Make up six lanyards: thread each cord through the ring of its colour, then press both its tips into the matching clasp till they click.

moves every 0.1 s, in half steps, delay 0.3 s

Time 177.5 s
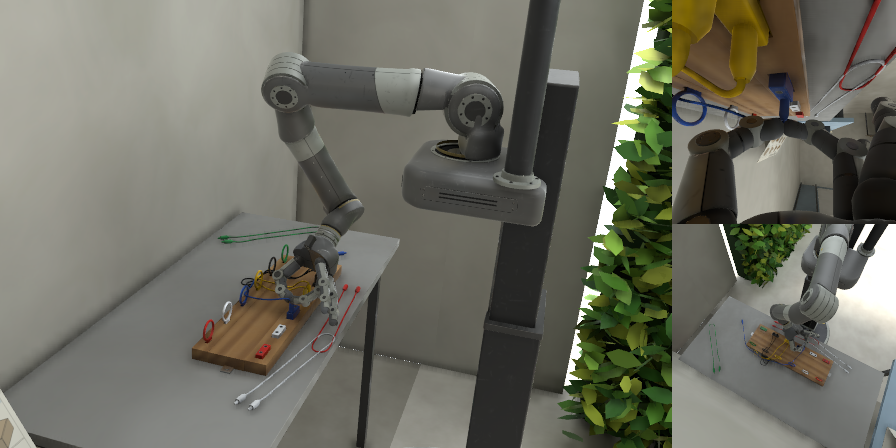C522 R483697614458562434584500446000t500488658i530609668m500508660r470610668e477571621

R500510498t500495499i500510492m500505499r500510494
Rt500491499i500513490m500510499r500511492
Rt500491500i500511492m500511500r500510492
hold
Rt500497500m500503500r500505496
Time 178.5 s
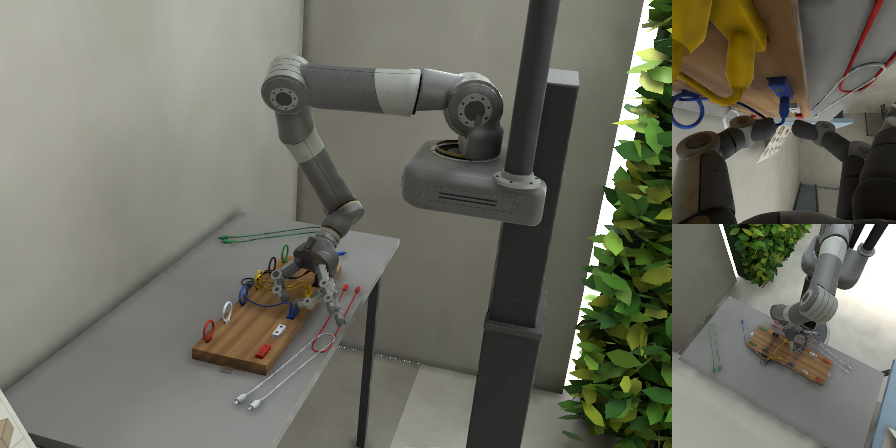C522 R483698614458562434584500446017t500479657i530624658m500519660r470624658e477571622

R507494524510500494500e499488479
R510498544519500488500e498484458
R515498567531502481500e499476436
R520496589539504472500e501474418
R523496602547508468500e506488405
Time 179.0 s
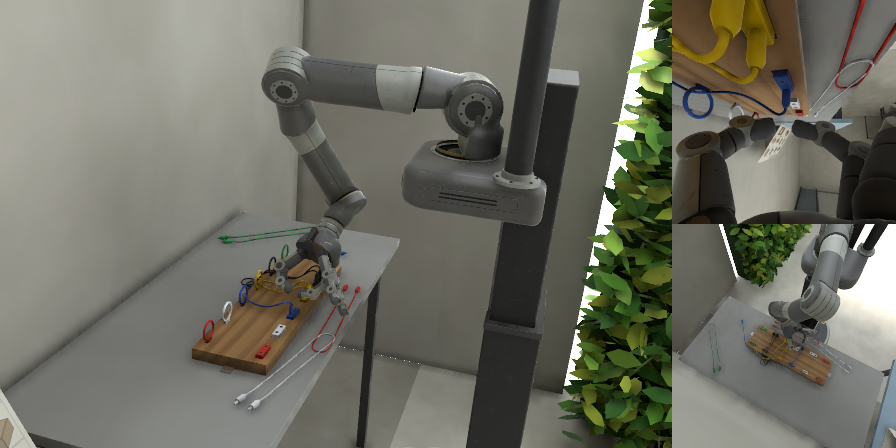C522 R485694618459565436584500446018t500478658i530624658m500519660r470623659e478567620

R522498608549512466500e509500401
R522500608547516466500e511518410
R524500608545516467500
R525502611540518468500
R524502615531518474500
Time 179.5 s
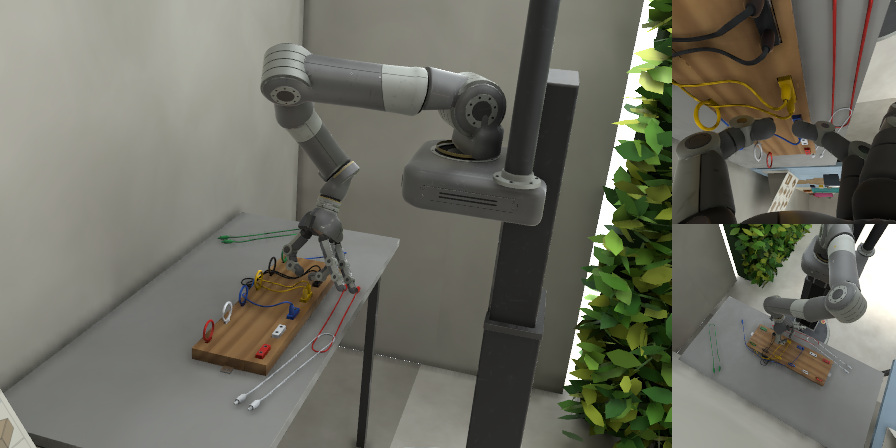C522 R491694643477591467581499441018t500478658i530624658m500519660r470623659e478564600

R524502617521518482500e492544535
R526504617511518490500e487538573
R528506618505518497500e489532598
R528508616502518500500e495530608
R526512615502516500500
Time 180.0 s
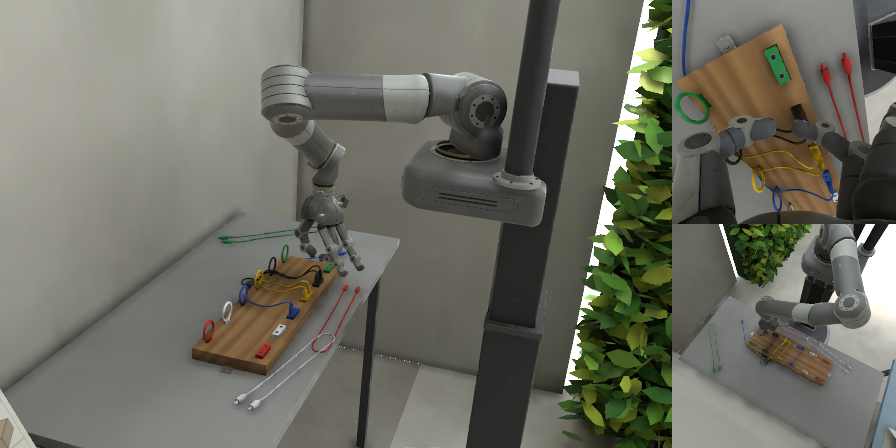C522 R497694671497600497572500430018t500478658i530624658m500519660r470623659e478573595

R524520608502512500500
R523526602502510500500
R519530585e517538576
R516530563
R509522539
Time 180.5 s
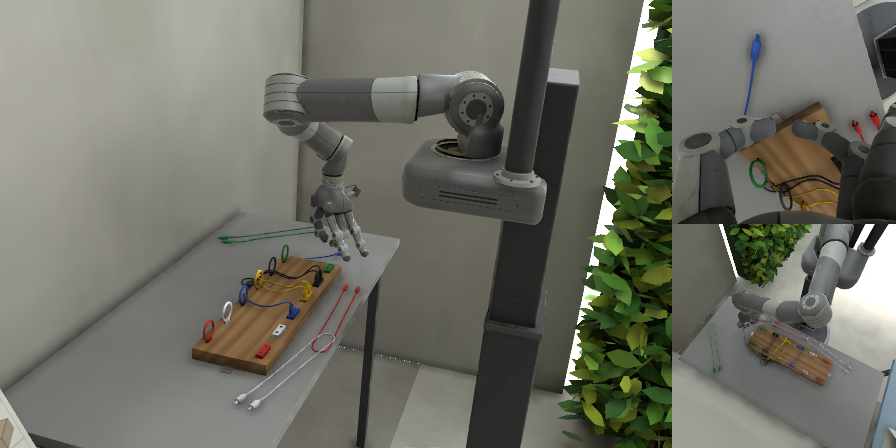C522 R505698707500600499559500419018t500478658i530624658m500519660r470623659e478581625

R503512521
R502506509
hold
hold
hold
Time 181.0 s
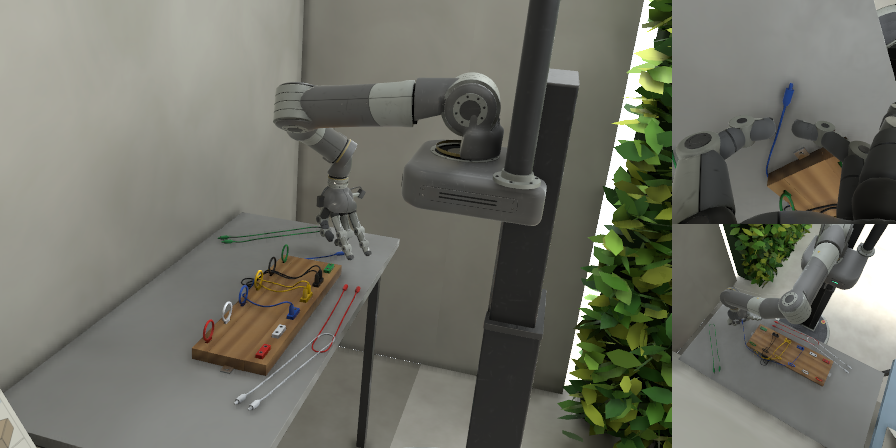C522 R509704722500600500557500418018t500478658i530624658m500519660r470623659e482588640

hold
hold
R500500498
hold
hold
hold
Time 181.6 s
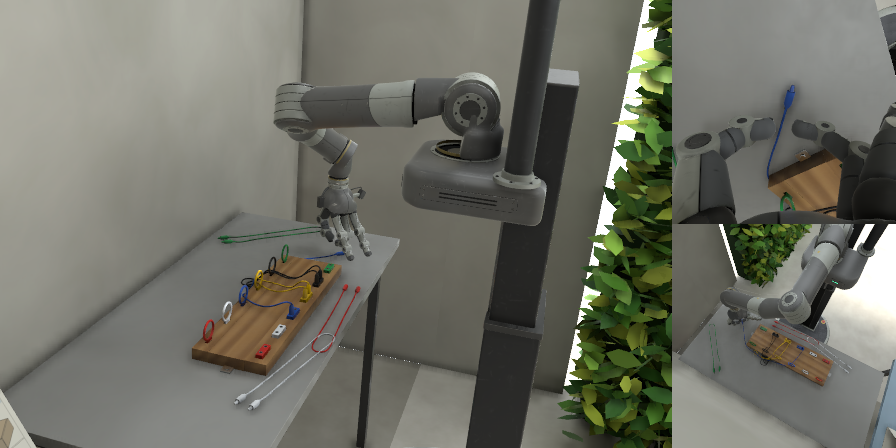C522 R509704723500600500557500418018t500478658i530624658m500519660r470623659e482588640

R500510498498498500500
R500522498498494500500
R500532498500492500500
R499538498500490500500
R500534498
R500524500t500504500m500496500
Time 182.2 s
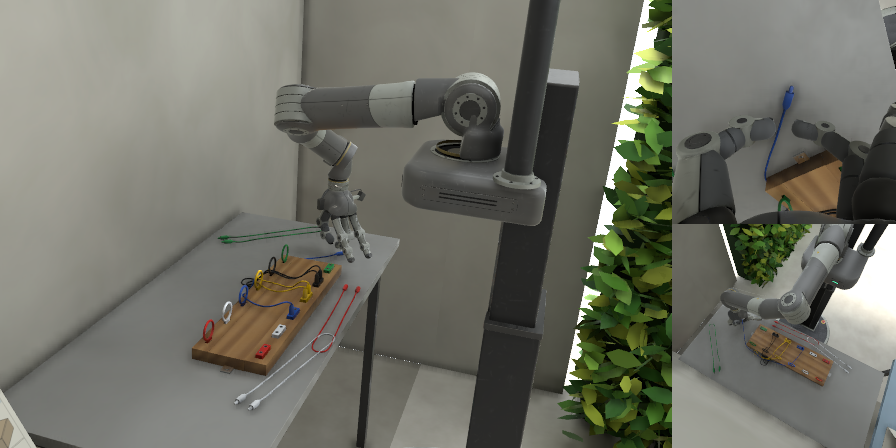C522 R509707722500600499558500419018t500478658i530624658m500519660r470623659e482590641

R500514500t500505500m500495500
R500508500
R500504500t500504500m500495500
Rm500496500
Rt500503501m500496501
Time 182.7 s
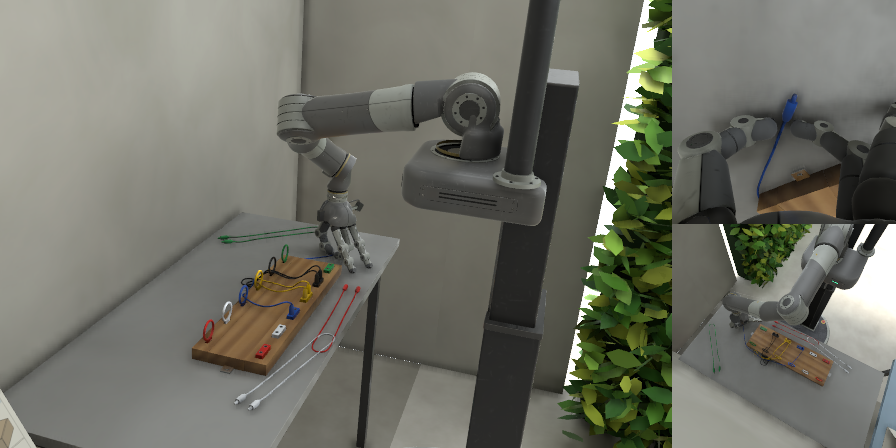C522 R509715722500600499562499421013t500481658i530624658m500517660r470623659e484595641

R500504498t500503501m500496501
Rt500504501m500496501
Rt500504500m500496500
Rt500504500m500495500
Rt500504500m500495500
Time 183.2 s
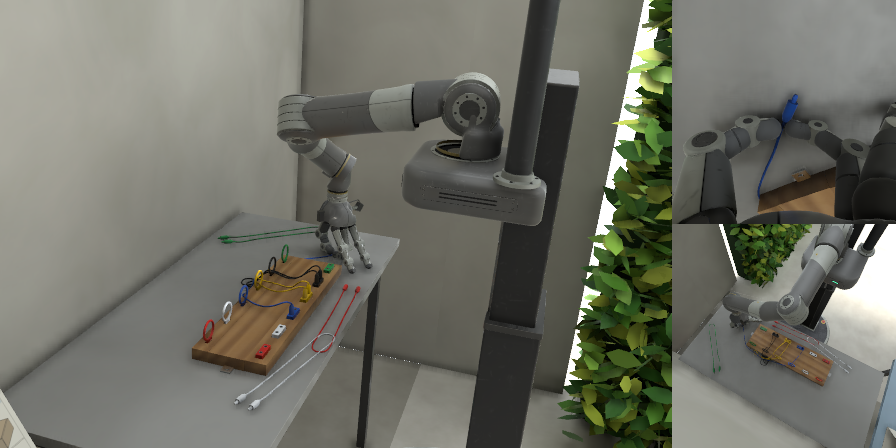C522 R509715722500600500562500421004t500484657i530624658m500511660r470623659e484595641

Rt500504500
Rt500504498i500500499m500493496r500501499
R500502500t500514491i500497502m500478485r500498501
R500494500t500522483i500494505m500466471r500495504
R500478500t500525480i500493505m500463466r500492506e496492491
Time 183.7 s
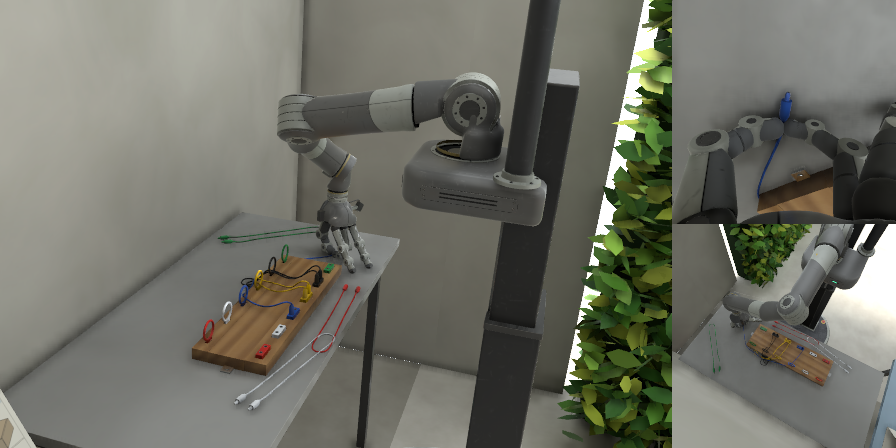C522 R509714722500600500562500421000t500488658i530624658m500508661r470623659e484595641

R500462500t500523482i500493505m500464469r500493505
R500450500t500520485i500493505m500468474r500493505
R500444500t500517488i500494504m500472479r500494504
R500452500t500514490i500496502m500476483r500496502
R500468500t500512492i500499500m500480487r500499500
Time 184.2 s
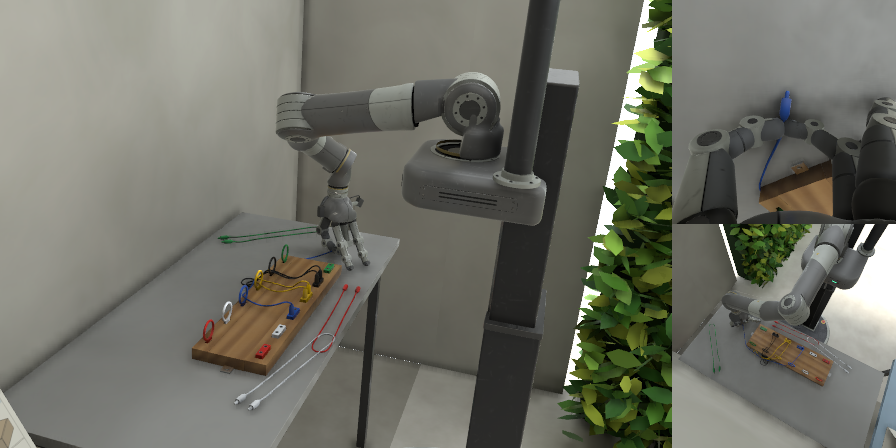C522 R509711722500600499562500421000t500489658i530612667m500507660r470612667e483593640

R500486500i500503498r500503498
Ri500507496r500507496
Ri500508495m500479486r500508495
Rt500513491m500478485
Rt500514491
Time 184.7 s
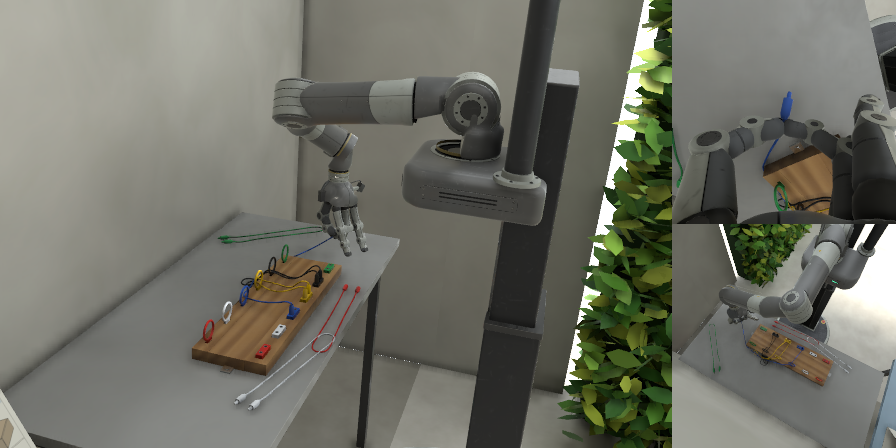C522 R509699722500600500562500421000t500489658i530599676m500508661r470599676e481585639

R500498500t500514490m500477484
R496488501498500501500
R489472502497500505500i500505497r500505497
R477452503491500510500
R460436503486500515500t500513492m500479486e506442528
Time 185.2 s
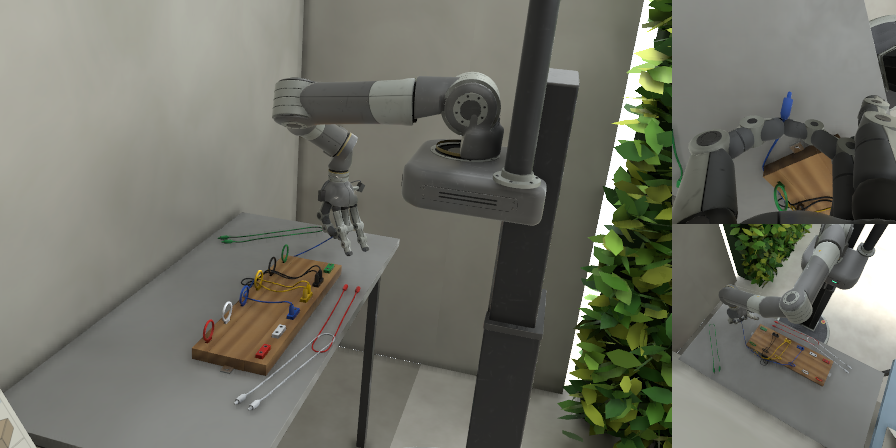C522 R509699722500600499562500421000t500489658i530603673m500508661r470603673e481585639

R437434508485500519500t500514491m500478485
R416442509483502521500t500516489m500474481
R400460507482504523500t500519486m500471477
R390478505482504524500t500521484m500468473
R386490494482504524500t500523483m500465470e516486535
